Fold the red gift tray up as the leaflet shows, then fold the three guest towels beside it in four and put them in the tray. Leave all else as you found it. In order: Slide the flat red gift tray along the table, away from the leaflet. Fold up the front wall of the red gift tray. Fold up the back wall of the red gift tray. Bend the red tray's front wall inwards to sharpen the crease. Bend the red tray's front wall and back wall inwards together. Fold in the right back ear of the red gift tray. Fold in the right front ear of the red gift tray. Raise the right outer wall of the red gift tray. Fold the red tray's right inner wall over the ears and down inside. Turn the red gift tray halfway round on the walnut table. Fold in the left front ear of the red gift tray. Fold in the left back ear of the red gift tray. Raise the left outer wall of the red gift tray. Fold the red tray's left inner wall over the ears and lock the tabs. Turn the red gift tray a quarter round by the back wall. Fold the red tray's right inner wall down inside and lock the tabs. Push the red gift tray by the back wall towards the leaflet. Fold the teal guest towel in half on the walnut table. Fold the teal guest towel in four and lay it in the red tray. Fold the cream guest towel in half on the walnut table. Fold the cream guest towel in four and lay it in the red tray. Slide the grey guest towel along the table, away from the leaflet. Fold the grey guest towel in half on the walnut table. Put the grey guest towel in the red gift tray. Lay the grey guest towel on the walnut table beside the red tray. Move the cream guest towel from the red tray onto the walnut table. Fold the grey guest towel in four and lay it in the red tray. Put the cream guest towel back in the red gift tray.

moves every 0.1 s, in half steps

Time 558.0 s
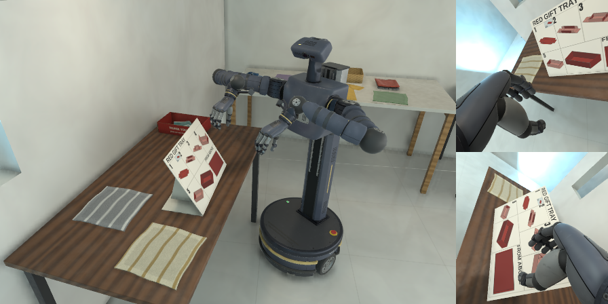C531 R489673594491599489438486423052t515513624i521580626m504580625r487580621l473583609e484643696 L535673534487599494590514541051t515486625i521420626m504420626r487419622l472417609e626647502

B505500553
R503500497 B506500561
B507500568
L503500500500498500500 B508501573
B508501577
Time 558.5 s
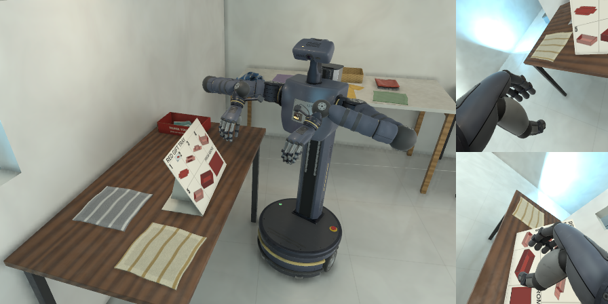C531 R501673563494599487459486410052t515513624i521580626m504580625r487580621l473583609e472643662 L560673516489599491577514563051t515486625i521420626m504420626r487419622l472417609e655647507

B508501579
B508501580
B508501579
B508501577
B508501572
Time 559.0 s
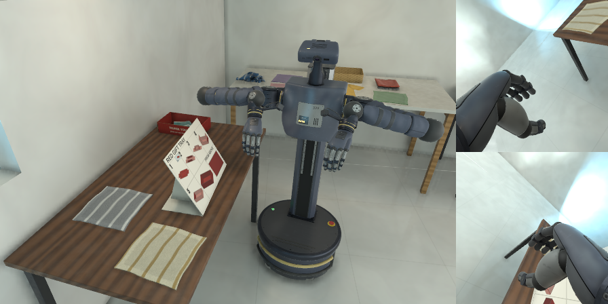C531 R525673531498599486486486402052t515513624i521580626m504580625r487580621l473583609e468643618 L595673504492599488555514582051t515486625i521420626m504420626r487419622l472417609e689647523

B507500566
B506500559
B505500551
L499498501 B505500541
B503500530
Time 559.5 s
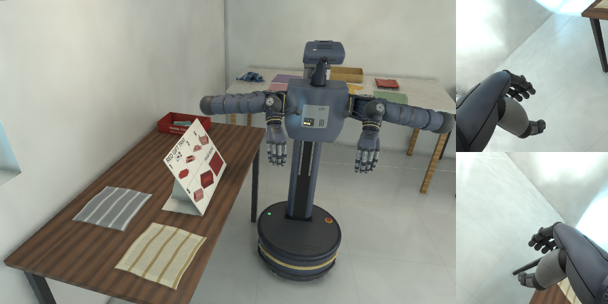C531 R546673515501599486506486401052t515513624i521580626m504580625r487580621l473583609e473643586 L620673502495599487538514591051t515486625i521420626m504420626r487419622l472417609e709647540

R497500500 L497500500 B502500520
hold
R497498503 L496500501500502500500 B503500502
R497500503 L497500500 B507500499
L499500499 B512500499
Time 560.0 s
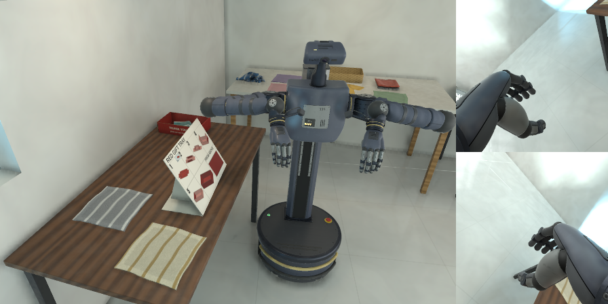C531 R548673512501599486508486401052t515513624i521580626m504580625r487580621l473583609e475643580 L622672500495599487537514592051t515486625i521420626m504420626r487419622l472417609e712647542

B517500499
B523500500
B528500500
B533500500
B537500500
